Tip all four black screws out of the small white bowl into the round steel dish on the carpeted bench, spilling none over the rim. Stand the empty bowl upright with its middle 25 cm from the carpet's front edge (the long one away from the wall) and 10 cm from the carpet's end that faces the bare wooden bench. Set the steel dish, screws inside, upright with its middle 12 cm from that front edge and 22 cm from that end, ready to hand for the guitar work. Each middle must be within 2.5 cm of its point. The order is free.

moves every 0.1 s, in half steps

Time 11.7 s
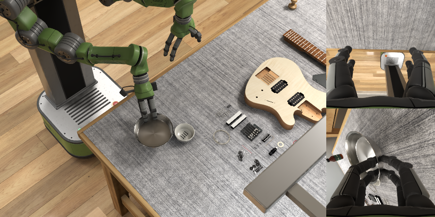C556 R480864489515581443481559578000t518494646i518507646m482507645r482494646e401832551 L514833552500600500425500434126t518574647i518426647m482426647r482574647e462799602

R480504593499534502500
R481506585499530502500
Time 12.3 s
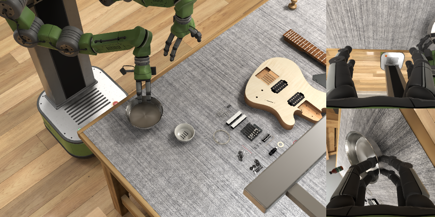C556 R475868512503581441498559581000t518494646i518507646m482507645r482494646e399834562 L514833552500600500425500434126t518574647i518426647m482426647r482574647e462799602

R492526527
R494526515
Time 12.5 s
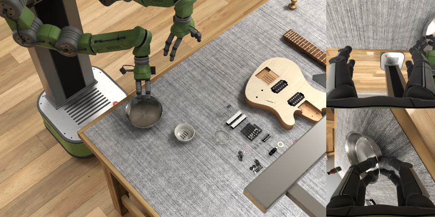C556 R474871514502581441498559581000t518494646i518507646m482507645r482494646e398836563 L514833552500600500425500434126t518574647i518426647m482426647r482574647e462799602

R495522507t501531479m499460471r499541466
R497516501500502500500t500517491i500477487m500478488r500524486
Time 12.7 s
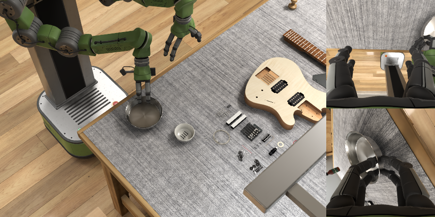C556 R474874515502581442498558581000t518494646i518507646m482507645r482494646e398837564 L514833552500600500425500434126t518574647i518426647m482426647r482574647e462799602

Rt500500499i500499500m500499500r500501500
R497502501t500499500i500501500m500501500r500499500
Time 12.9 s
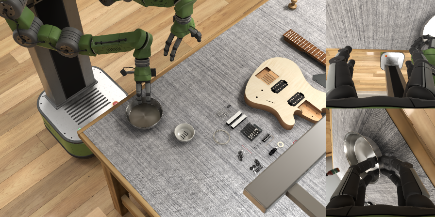C556 R474874515502581442498558581000t518492647i518508646m482509646r482492647e398838564 L514833552500600500425500434126t518574647i518426647m482426647r482574647e462799602

Rt500499500i500501500m500501500r500499500
Rt500499499i500501499m500501499r500499499
Rt500498499i500502499m500501499r500498499
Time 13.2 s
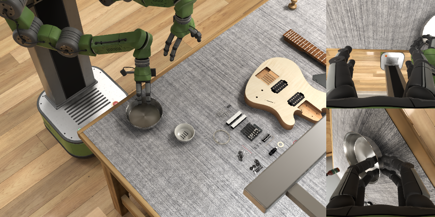C556 R474875515502581441498559581003t518490646i518510646m482510646r482491646e398838564 L514833552500600500425500434126t518574647i518426647m482426647r482574647e462799602

Rt501491500i500509500m500509500r500491500
Rt501487500i500514501m500514501r500487500
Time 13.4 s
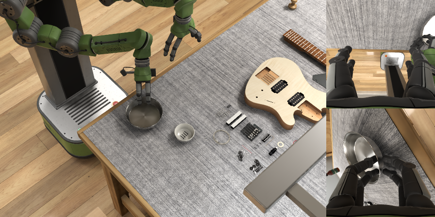C556 R474875515502581441498559581012t518486646i518514646m482514646r482487646e398838564 L514833552500600500425500434126t518574647i518426647m482426647r482574647e462799602

Rt500491500i500510501m500511501r500490500
Rt500496500m500504500
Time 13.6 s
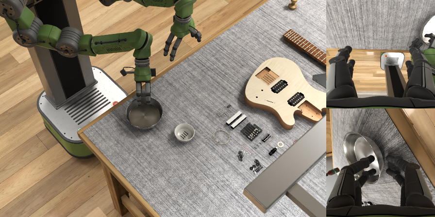C556 R474875515502581441498559581026t518479646i518521646m482522647r482480646e398838564 L514833552500600500425500434126t518574647i518426647m482426647r482574647e462799602

hold
Rm500499500
hold
R498500499
hold
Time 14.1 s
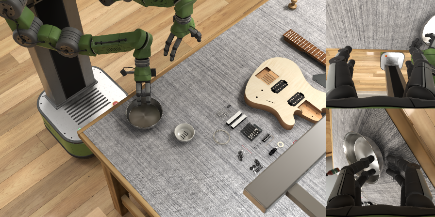C556 R474875515502581441498559581026t518479646i518521646m482521646r482479646e398838564 L514833552500600500425500434126t518574647i518426647m482426647r482574647e462799602

hold
hold
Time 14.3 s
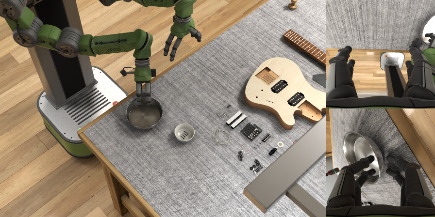C556 R474875515502581441498559581026t518479646i518521646m482521646r482479646e398838564 L514833552500600500425500434126t518574647i518426647m482426647r482574647e462799602

R496480509t500499500m500501500
R500462517500498500500
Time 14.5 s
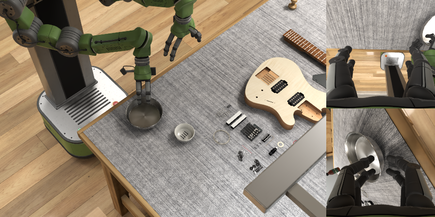C556 R474872516502581441498559581027t518479646i518521646m482521646r482479646e398837564 L514833552500600500425500434126t518574647i518426647m482426647r482574647e462799602

R512448513502490501500
R526442499504482501500t500502500i500498500m500497500r500502500
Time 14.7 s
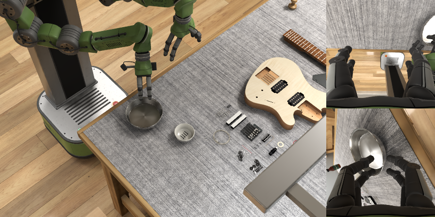C556 R477866517505582442494558581027t518478646i518521646m482522646r482479646e399835564 L514833552500600500425500434126t518574647i518426647m482426647r482574647e462799602

R547456471506474502500t500503499i500495499m500495499r500504499
R564476445506470502500t500511497i500484495m500484495r500515495
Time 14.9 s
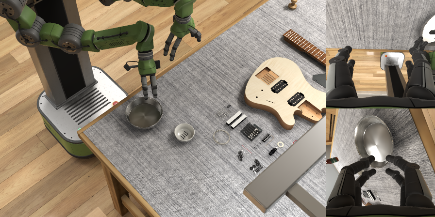C556 R483862513509583445484556581022t518481646i518519646m482519646r482481646e402832562 L514833552500600500425500434126t518574647i518426647m482426647r482574647e462799602

R571492431506468500500t500502499i500497499m500497499r500502499
R571498426506468500500t500508497i500489496m500489496r500511496
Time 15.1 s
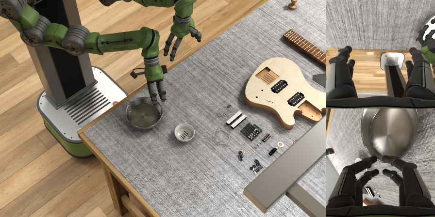C556 R491862505515584448474554580012t518485645i518512644m482512644r482487644e408828558 L514833552500600500425500434126t518574647i518426647m482426647r482574647e462799602

R568498427504468500500t500495502i500508503m500507503r500493503
R566496433504468500500t500496502i500507503
